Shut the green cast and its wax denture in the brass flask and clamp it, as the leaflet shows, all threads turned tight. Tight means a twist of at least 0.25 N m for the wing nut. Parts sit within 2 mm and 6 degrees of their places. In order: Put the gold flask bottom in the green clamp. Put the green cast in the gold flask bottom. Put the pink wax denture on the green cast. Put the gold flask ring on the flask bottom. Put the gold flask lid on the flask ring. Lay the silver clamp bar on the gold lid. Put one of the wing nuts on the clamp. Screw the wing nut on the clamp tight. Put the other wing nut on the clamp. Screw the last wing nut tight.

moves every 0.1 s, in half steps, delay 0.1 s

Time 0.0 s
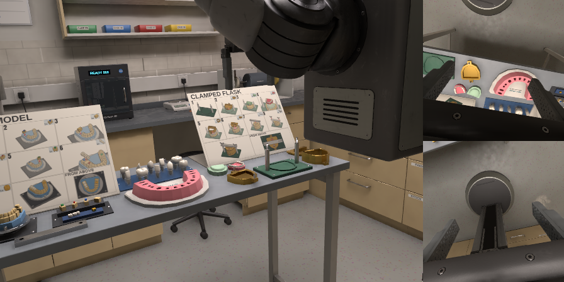C514 R588514462500600500590500544110e638431499 L524518449500600500410500456110e471435417

hold
B501500496
B502500486
B503500471
L502500503 B505500456
B507500444
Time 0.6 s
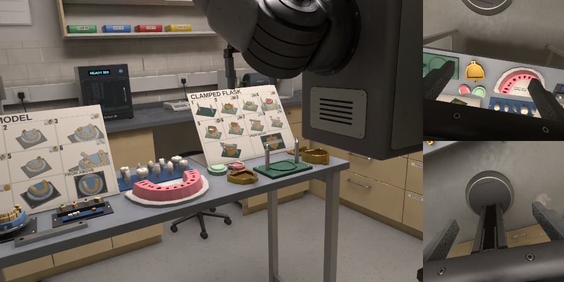C514 R592514463500600500593500537110e646431497 L528518454500600500407500462110e473435427

R504500502 L505500504 B509499434
R504500502 B510499427
B510499423
B509499424
B509499426
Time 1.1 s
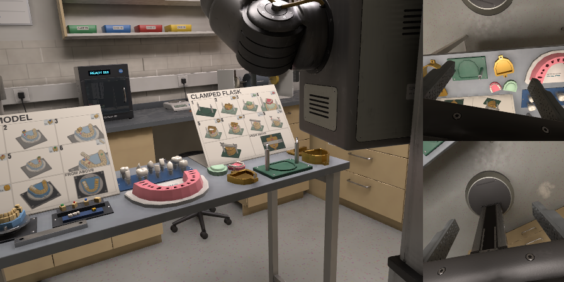C514 R610514466500600500599500515110e667431488 L545518473500600500401500485110e483435455

B509499431
B508499440
B506500452
B505500464
B503500479
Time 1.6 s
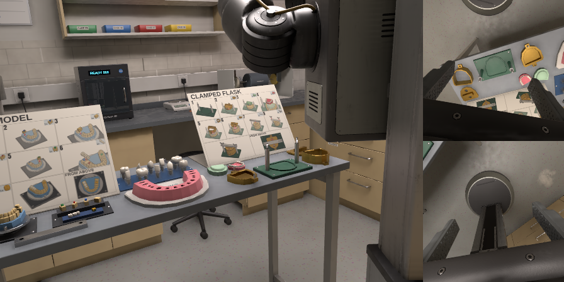C514 R627514465500600500600500492110e689431471 L566518486500600500400500507110e504435485

R496500498 L496498498
L496500498
L496500498
hold
R500500500
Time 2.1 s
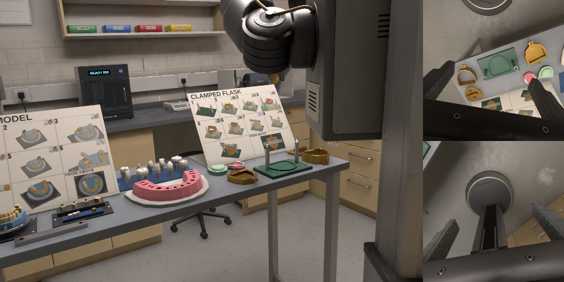C514 R628514464500600500600500491110e690431470 L566518486500600500400500509110e505435487

hold
hold
hold
L482520503500486500500
L463544507500472500500
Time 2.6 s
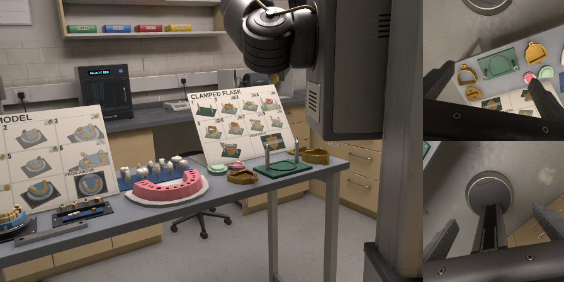C514 R628514464500600500600500491110e690431470 L565519486500600500400500506110e504435487

L442570513500458500500
L431584514500448500500
L422592516500442500500e438564514
L422592516500440500500e442552503
L424592514500442500500e444552499
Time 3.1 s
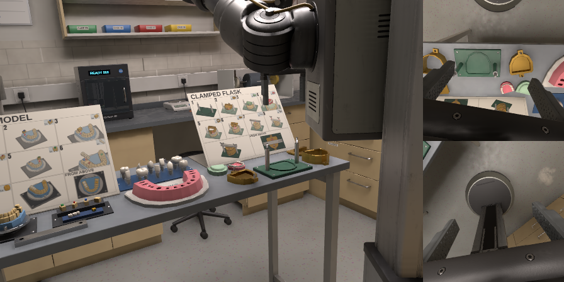C514 R628514464500600500600500491110e690431470 L551537489500600500405500468110e494447491

L425590513500442500500
L424592514501442502500
L425592516501442502500
L425592516501442502500
L426592515500444500500
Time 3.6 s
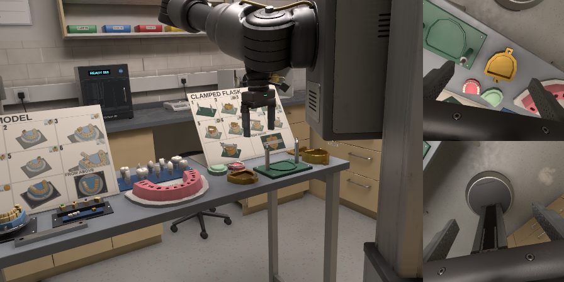C514 R628514464500600500600500491110e690431470 L531562494500600499436500423110e476468490

L437596512502452499500
L450600510503462500500
L470588507501476502500
L488564504
L498534501
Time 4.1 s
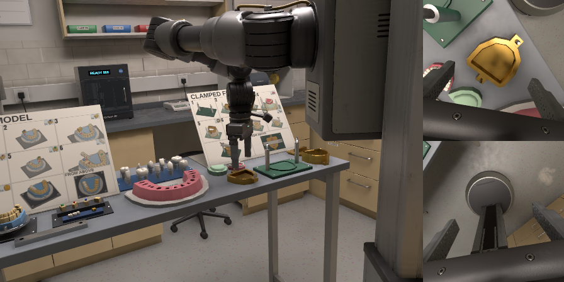C514 R627514464500600500600500491110e690431470 L520582496500600500460500408110e468483487

hold
hold
hold
hold
L501516502
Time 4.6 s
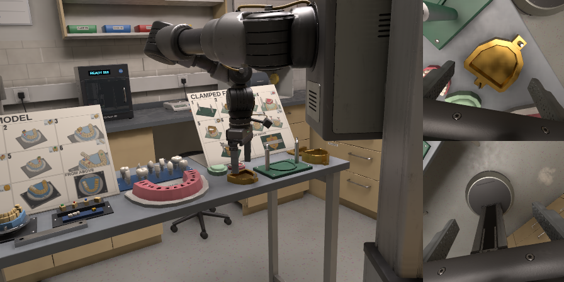C514 R628514464500600500600500491110e690431470 L520585496500600500460500408110e468487488

L502534503
L503544500
L500542500502500499460
L500528500502500499460
L500512500500500500460
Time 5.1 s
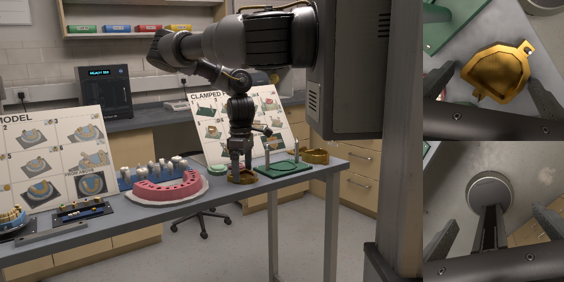C514 R628514464500600500600500491110e690431470 L520594496500600500460500408100e469493489

L502502499500500500460
L502500499500500500490
L502500499500500500490
L502500499500500500490
hold
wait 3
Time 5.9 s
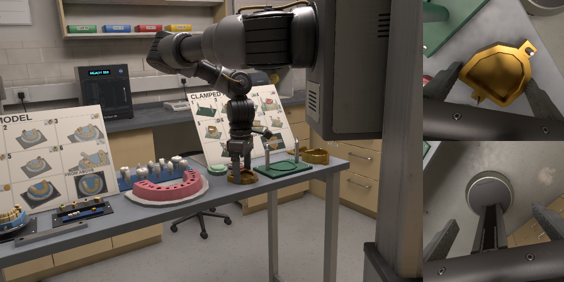C514 R628514464500600500600500491110e690431470 L520594496500600500460500408094e469493489

L501474502
L502444503e496460495
L510408507e499432496
L518384507500502500500e506418495
L534374515500506500500e518412501
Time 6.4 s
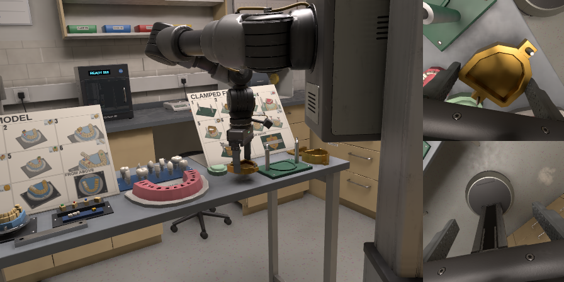C514 R627514465500600500600500491110e690431469 L521583497500600500460500408094e468487488

L545382524500508500500e532418509
L559396533500508500500e552422519
L574406542500510500500e565428527
L587424550500512500500e581440535
L597444553500514500500e590458540
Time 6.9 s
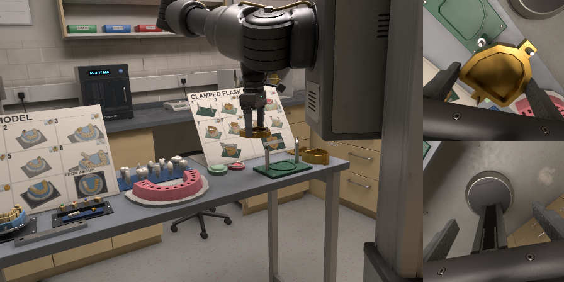C514 R628514464500600500600500491110e690431470 L536556505500600500452500412094e481465493

L595488551502512499500e596488546
L586532546502512499500e590518548
L561576535500508500500
L537600523500506500500
L516616508
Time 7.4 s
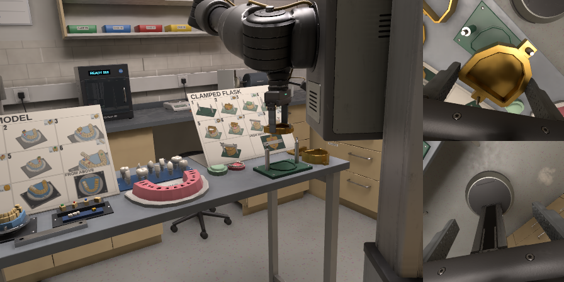C514 R628514464500600500600500491110e690431470 L555566515500600500445500416094e501471504

L507612502
L500588500
L499560498
L498530497
hold
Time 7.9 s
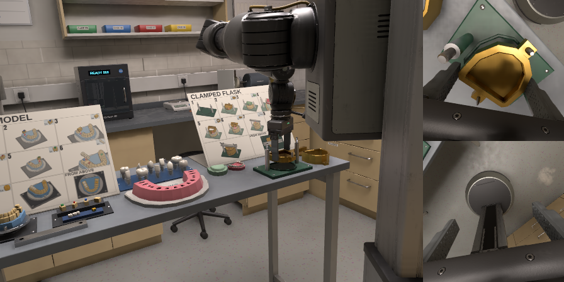C514 R628514465500600500600500491110e690431470 L556586516500600500445500417094e504486507

hold
hold
hold
L502504499
L502514499500502500500
L500522497
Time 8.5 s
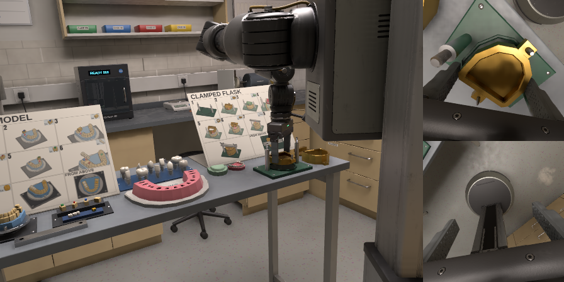C514 R628514464500600500600500491110e690431470 L556587516500600500445500417094e504486507

L499524498500500500511
L499514498500500500500
hold
hold
hold
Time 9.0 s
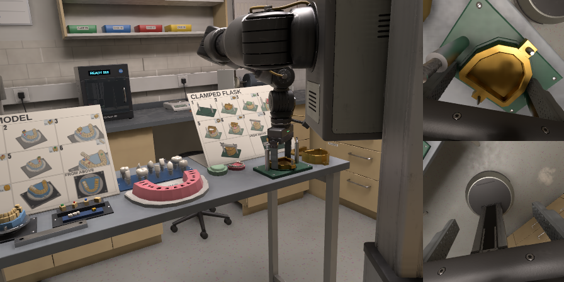C514 R628514464500600500600500491110e690431470 L556591516500600500444500417105e505490508

hold
hold
hold
hold
L502478499
L499452496e492460496
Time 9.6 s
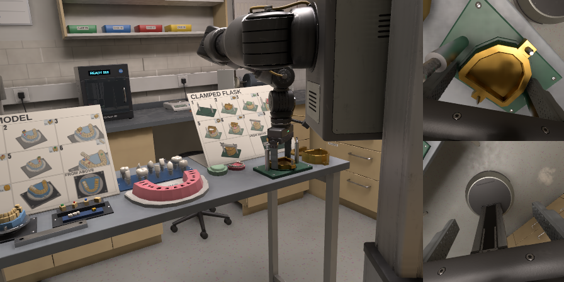C514 R628514464500600500600500491110e690431470 L556591516500600500444500417105e505490508

L493422488500494500500e483438490
L485410474500488500467e472432483
L474414452500478500500e460438477
L461428434500470500500e451448471
L452448426498464501500
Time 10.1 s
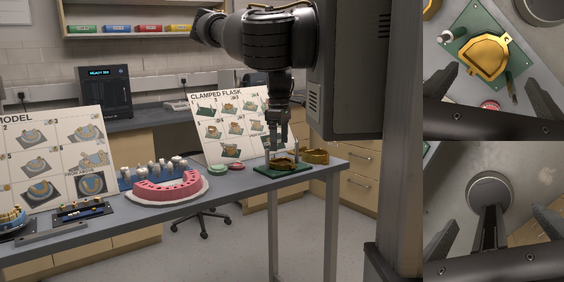C514 R628514464500600500600500491110e690431470 L551571507500600501456501410085e497474503

L443466430498462501500
L433484447497460500500
L422496468497460500500
L410510497498462501500
L402518518500464500500
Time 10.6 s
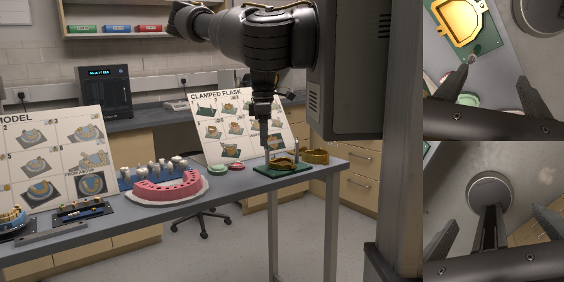C514 R628514464500600500600500491110e690431470 L534566497500600500487500401072e479473494

L399526538500466500500e417524442
L400530547500470500500e433524447
L405532553500472500500e447524455
L408536554500474500500
L419548548501476502500
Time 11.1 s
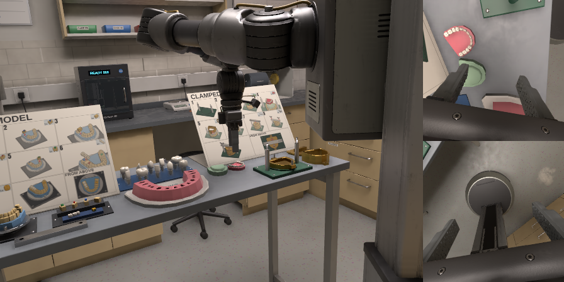C514 R628514464500600500600500491110e690431470 L510574508501600500513500401072e462479481

L433564537501480502500
L460566523501488502500
L483554510
L500532503
hold
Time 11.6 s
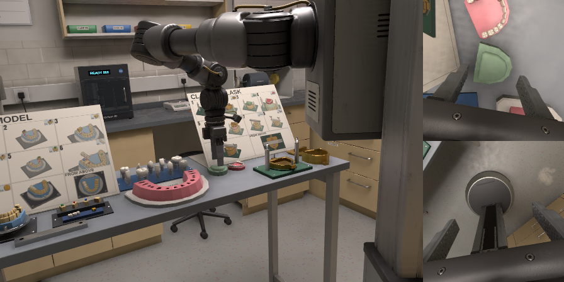C514 R628514464500600500600500491110e690431470 L500587514500600500523500403072e460486480

hold
hold
hold
L500510500
L500520500
L500528500
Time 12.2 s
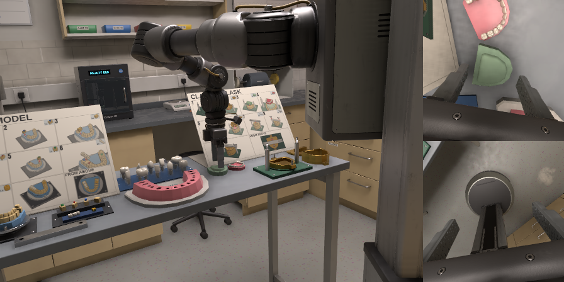C514 R628514464500600500600500491110e690431470 L501588514500600500522500403072e460488480

L501526502
L500518500
L500506500500500500460
L500500500500500500460
L502500499500500500460
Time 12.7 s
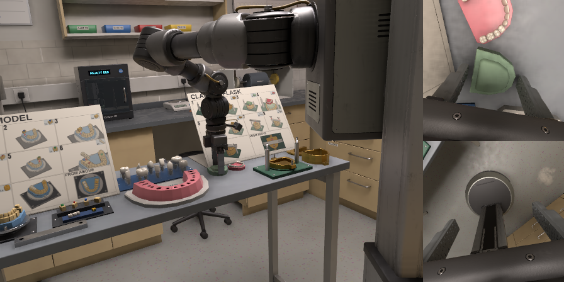C514 R628514464500600500600500491110e690431470 L501593514500600500522500403072e461491481

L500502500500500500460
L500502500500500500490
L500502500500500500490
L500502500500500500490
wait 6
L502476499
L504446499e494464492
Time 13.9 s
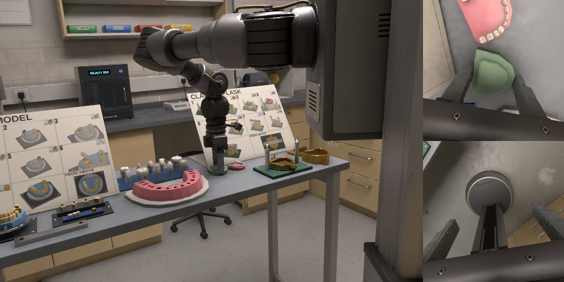C514 R628514464500600500600500491110e690431470 L501593514500600500522500403059e461490481

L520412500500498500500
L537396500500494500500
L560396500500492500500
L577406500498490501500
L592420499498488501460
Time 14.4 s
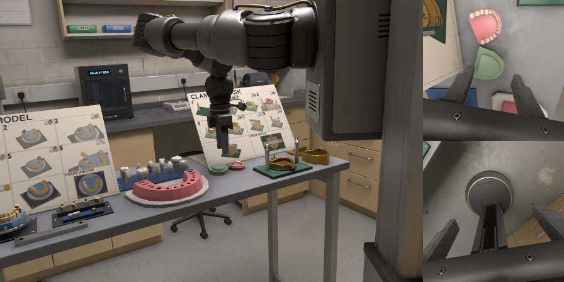C514 R628514464500600500600500491110e690431470 L509571514501600501526501404049e464477483

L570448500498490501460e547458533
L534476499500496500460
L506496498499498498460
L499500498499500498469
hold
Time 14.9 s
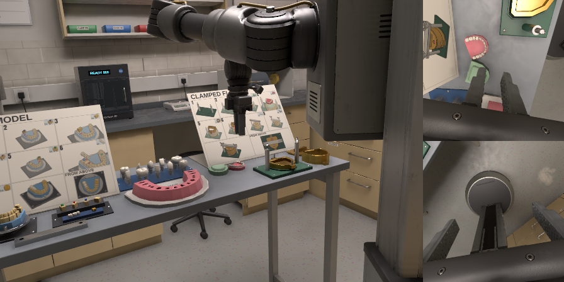C514 R628514464500600500600500491110e690431470 L520562513500600500532500405009e470472487

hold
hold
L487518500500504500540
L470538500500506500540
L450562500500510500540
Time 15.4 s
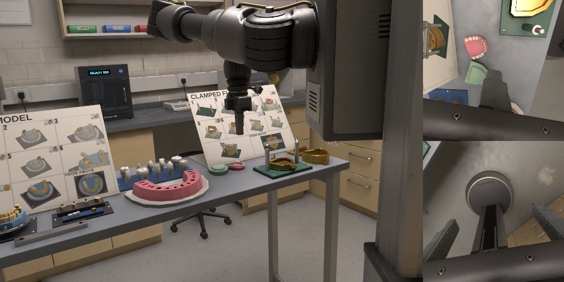C514 R628514464500600500600500491110e690431470 L520563514500600500530500405000e470472487

L441574501500512500540
L437584499500514500540
L441578501501514502540
L450564500501512502528
L463548500501508502500
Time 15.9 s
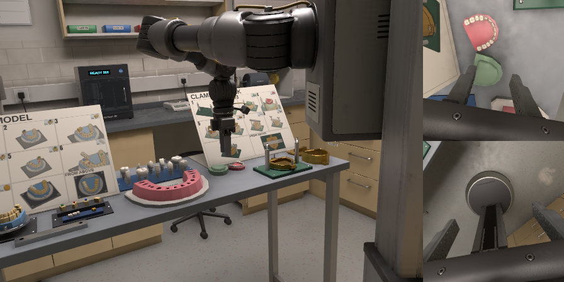C514 R628514464500600500600500491110e690431470 L505582514500600500520500402065e462486482

L480528500
L493510500
hold
hold
hold
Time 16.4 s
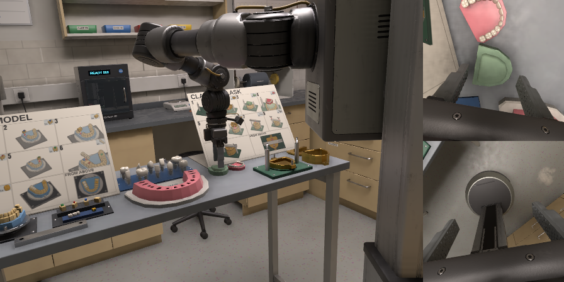C514 R628514464500600500600500491110e690431470 L501587514499600500517500401072e461488481

hold
L500510500
L498522501500502497500e501506502
L500528500
L500524500
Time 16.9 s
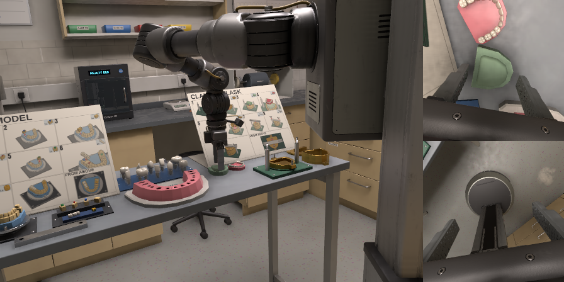C514 R628514464500600500600500491110e690431470 L501591514500600500516500401072e461489481

L499516498
L499508498500500500460
L500502500500498500460
L501502502500498500460e496508498
L501500502500500500460
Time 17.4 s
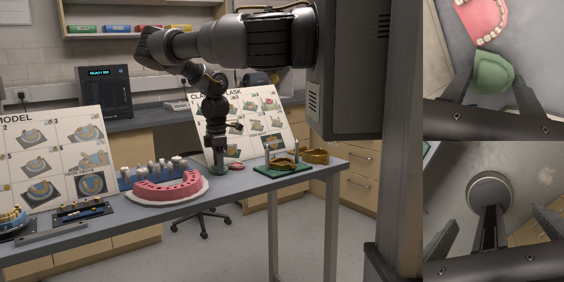C514 R628514464500600500600500491110e690431470 L501593514501600500517500401060e461490482

L500500500500500500490
L500500500500500500490
L500500500500500500490
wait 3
L502476499
L506450498
